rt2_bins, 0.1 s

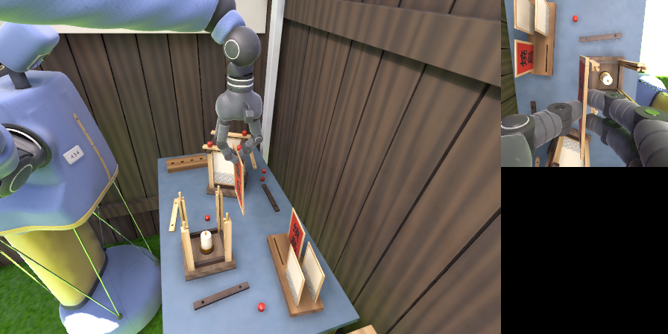R 723 -214 1252, -2 -1 -100, -97 -24 2, 0, tips 0 -12 176, 15 9 178, -15 10 178. Base. Camera 735 -776 1626, 4 80 -60, 100 -1 5

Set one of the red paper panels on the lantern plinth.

0 111 127 135 128 128 129 255 128 128 128 128 128 128 128 128 128 128 128 128
